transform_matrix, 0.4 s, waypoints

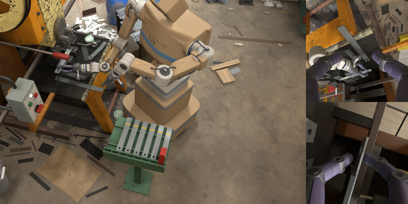R 561 -461 26, 77 -63 1, 16 20 97, 14, tips 0 -14 146, 0 16 146. L 461 -65 175, 14 -45 -88, 99 11 10, 46, tips 0 32 146, 0 -31 146. Base. Camera 1111 885 1655, -42 -37 -83, -71 70 5
right matrix: 0.613 0.158 0.774 0.561 0.747 0.203 -0.634 -0.461 -0.257 0.966 0.007 0.026; gripper: 0.014; thumb: 0.000 -0.014 0.146; index: 0.000 0.016 0.146
left matrix: -0.052 0.989 0.135 0.461 0.884 0.108 -0.454 -0.065 -0.464 0.096 -0.881 0.175; gripper: 0.046; thumb: 0.000 0.032 0.146; index: 0.000 -0.031 0.146
base: 0.000 0.000 0.000

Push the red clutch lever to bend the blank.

right matrix: 0.613 0.158 0.774 0.560 0.747 0.203 -0.633 -0.458 -0.257 0.966 0.007 0.027; gripper: 0.016; thumb: 0.000 -0.017 0.146; index: 0.000 0.016 0.147
left matrix: -0.052 0.989 0.135 0.461 0.884 0.109 -0.454 -0.065 -0.464 0.096 -0.880 0.175; index: 0.000 -0.031 0.147
